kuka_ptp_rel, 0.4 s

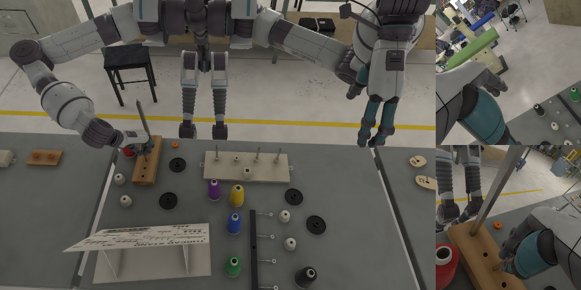R joints 107 64 -91 115 117 -71 -77, 534 -216 873, -1 -1 -100, -51 86 0, 0, tips 21 50 154, 34 67 155, 9 68 155. L joints 118 52 -35 88 66 -111 20, 740 443 1369, 0 0 -100, -100 0 0, 119, tips 21 14 152, 30 -130 154, 6 -130 154. Torso joints 413. Base. Camera 1183 134 1850, -58 -2 -81, -5 100 0

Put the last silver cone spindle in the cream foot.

R: PTP_REL {A1 0.64, A2 0.24, A3 0.76, A4 0.44, A5 0.59, A6 -0.87, A7 0.70}
